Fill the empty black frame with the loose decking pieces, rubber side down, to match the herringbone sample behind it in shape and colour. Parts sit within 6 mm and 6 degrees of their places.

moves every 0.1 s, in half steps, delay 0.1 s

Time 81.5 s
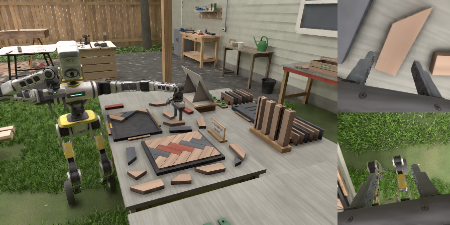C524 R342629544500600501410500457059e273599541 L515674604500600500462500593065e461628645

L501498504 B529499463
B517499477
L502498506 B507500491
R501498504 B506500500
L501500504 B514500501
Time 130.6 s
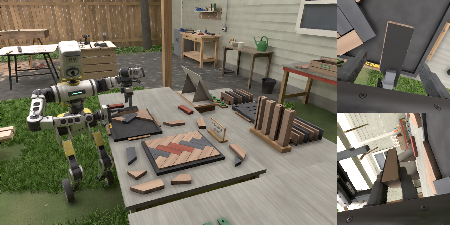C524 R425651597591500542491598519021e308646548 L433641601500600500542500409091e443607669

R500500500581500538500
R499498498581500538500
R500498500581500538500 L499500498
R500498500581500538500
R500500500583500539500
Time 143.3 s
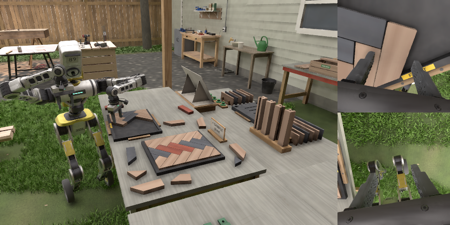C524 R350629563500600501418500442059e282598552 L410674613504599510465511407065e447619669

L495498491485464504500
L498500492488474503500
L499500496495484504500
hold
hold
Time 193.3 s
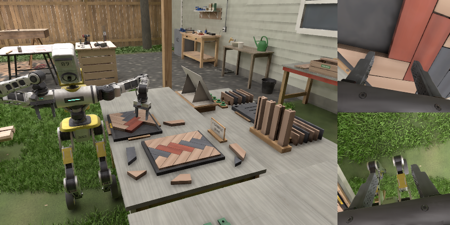C524 R338629528500600501406500465059e270598534 L457670614494600506406492532066e450622682

L624496528501466481500e500502500
L626498528500466479500
L626500528500466477500
L625500526498464478500
L625500526498464478500
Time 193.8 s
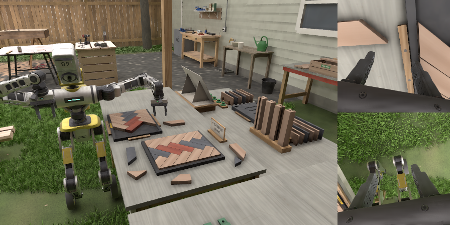C524 R338629528500600501406500465059e270598534 L491669621509599507400509500066e452622680

L619504525496468478500
L606510523497472480500
L583512516498478484500
L555512510497486488500e511516487
L529508507498492492500e505510495
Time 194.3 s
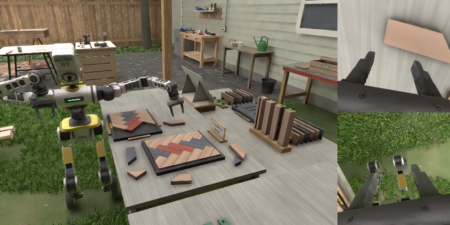C524 R338629528500600501406500465059e270598534 L519671627523597508407524473066e456624674

L513502501
hold
hold
hold
B502500500
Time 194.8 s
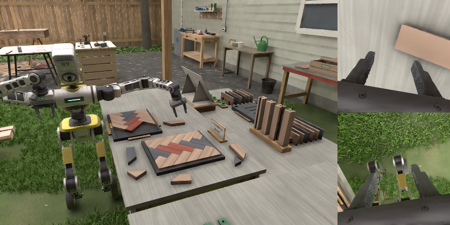C524 R338629528500600501406500465059e270598534 L521672628525597508408526471066e456624674

B507500500
B514500500
L499502498 B522500500
B529500500
B536500500
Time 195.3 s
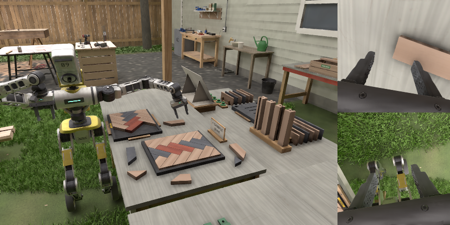C524 R341629519500600501406500465059e273598525 L524672619525597508408526471066e459624665

B542500500
B548500500
B553500500
B558500500
B561500499
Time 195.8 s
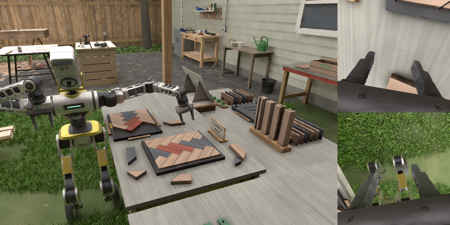C524 R351629493500600501406500465059e283598500 L534672593525597508408526471066e469624639

B564500499
B567500500
B569500500
B570500500
B570500500
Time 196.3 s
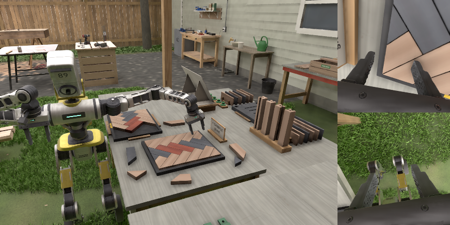C524 R363629458500600501406500466059e296598464 L546672558525597508408526471066e482624604

B570500500
B568500500
B566500500
B563500500
B559500499
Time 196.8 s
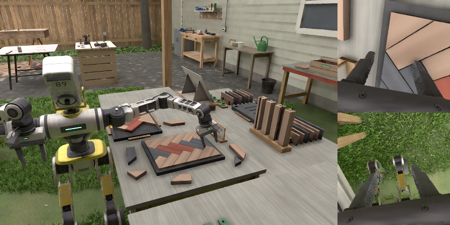C524 R376629423500600501406500466059e308598429 L559672522525597508408526471066e495624569

B554500499
B549500500
B544500500
B539500500
B532500500
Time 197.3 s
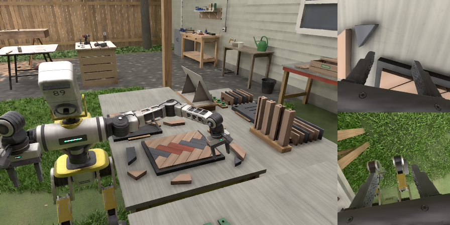C524 R385629398500600501406500466059e317598404 L568672497525597508408526471066e504624543

B525500500
B517500500
B510500500
hold
hold
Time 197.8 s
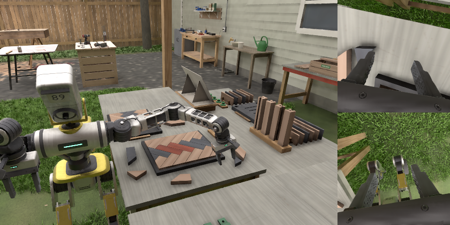C524 R388629390500600501406500466059e320598396 L571672489525597508408526471066e507624536

L507506519
L519512540
L535508559
L544502571
L550500577
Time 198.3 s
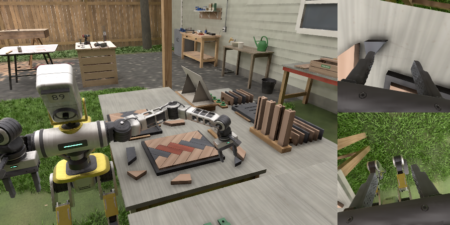C524 R388629390500600501406500466059e320598397 L578673501525597508408526471066e505623538

L553500581
L553500579
L552498577
L548498570
L540500562
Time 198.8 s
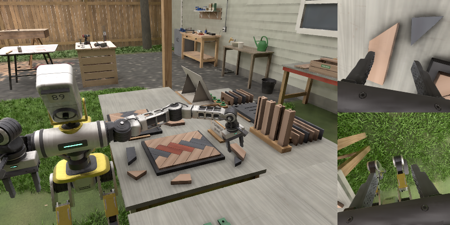C524 R388629390500600501406500466059e320598397 L593673523524597507408525471066e508625532

L528500542
L517500524
L509500510
hold
hold
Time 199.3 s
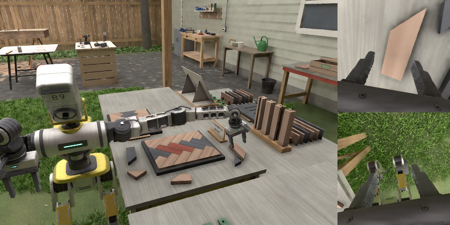C524 R388629390500600501406500466059e320598397 L597673529525597508408526471066e511628526

L499512498
L500526500
L502538499
L502544499
L499530498
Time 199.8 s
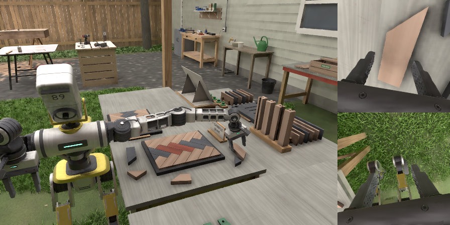C524 R388629390500600501406500466059e320598397 L597681529525597508408526471066e511628527

hold
hold
L500500500
L500500500500500500460
L500500500500500500460
L500500500500500500460
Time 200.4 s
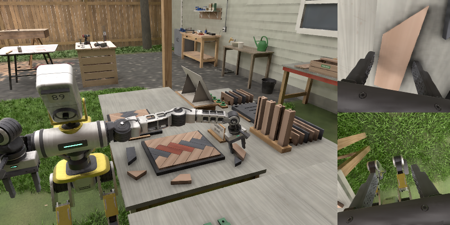C524 R388629390500600501406500466059e320598397 L597682529525597508408526471051e511628527

L500502500500500500490
L500490500500500500490
L500466500500500500490
L496454495
L486462481
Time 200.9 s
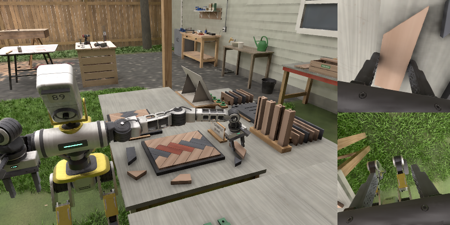C524 R388629390500600501406500466059e320598397 L597676528525597508408526471050e511627528

L474476459e482490534
L460490438e476492542
L450498425
L447500421
L447500419
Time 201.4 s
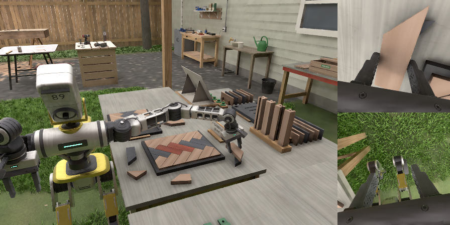C524 R388629390500600501406500466059e320597397 L585673512525596508408527471050e506624537

L447500419
L450500425
L457500433
L466500445
L476500465
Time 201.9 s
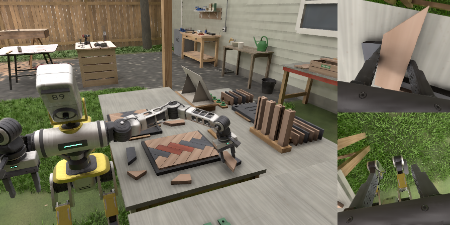C524 R388629390500600501406500466059e320598397 L573673493525596508408526471050e506623537

L487512483
L496532493
L499542498
L500536500
L500522500
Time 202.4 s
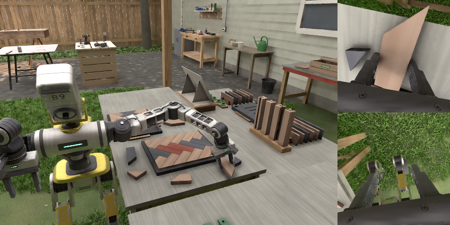C524 R388629390500600501406500466059e320598397 L571681490525597508408526471050e506623536

hold
hold
hold
L500502500500500500515
L500498500
L500474500
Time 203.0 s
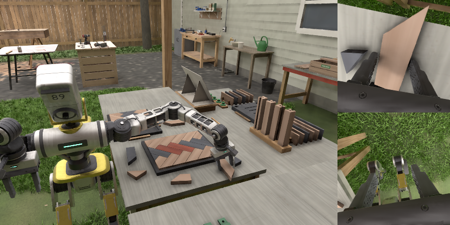C524 R388629390500600501406500466059e320598397 L571682490525597508408526471065e506623536

L500452500501500502500e500504500
L500464500498500509500e506510492
L502490499494500516500
L502504499492500525500
L500508500491500529500
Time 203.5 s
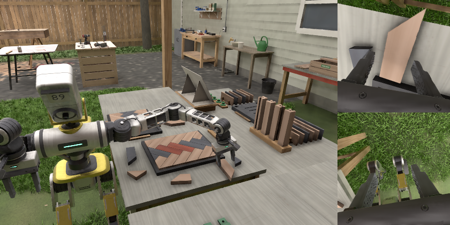C524 R388629390500600501406500466059e320598397 L571675490516599505406517471065e508625533

L499508498492500523500
L500506500494500514500
L500502500498500507500
hold
hold
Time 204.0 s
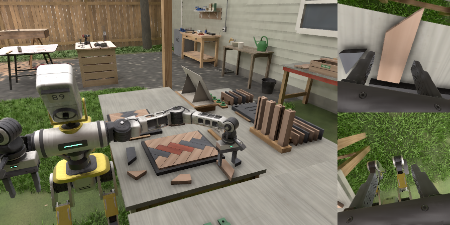C524 R388629390500600501406500466059e320598397 L571677490500600500404500471065e510627529

hold
L499518502
L499532502
L499522502
L500506500500500500460
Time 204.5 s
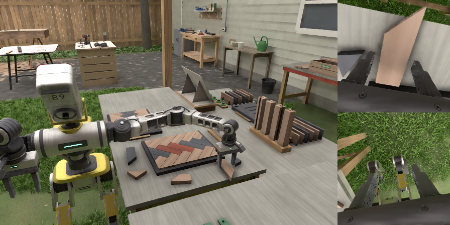C524 R388629390500600501406500466059e320598397 L571681491500600500404500470065e510627529

L500500500500500500460
L500500500500500500460
L500500500500500500490
L500496500500500500490
L500478500500500500490
L498458499500498500500
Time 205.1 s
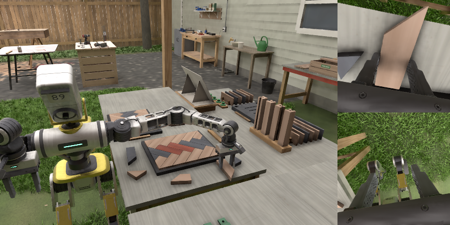C524 R388629390500600501406500466059e320598397 L571680491500600500404500470048e510627529

L481448491502492499500
L457450479502482499500
L426462464503468497500
L399478451505458496500e483492530
L387490444505452496500e489498520
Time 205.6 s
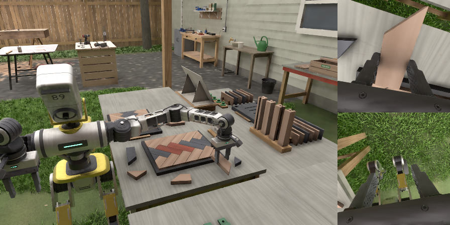C524 R388629390500600501406500466059e320598397 L559669485502600503412503453048e507625535

L385496443503450497500
L385500443503452497500
L385502445505452496500
L394506448505456496500
L411510456503462497500
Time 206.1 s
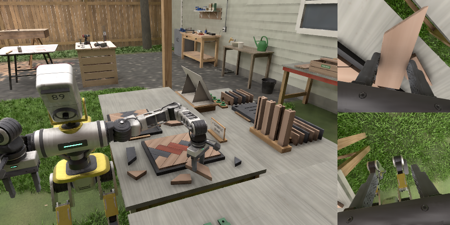C524 R388629390500600501406500466059e320598397 L527668469505599509442510419048e508625533

L437510468501474498500
L461508480500484500500
L483504490500492500500
L495502497
hold
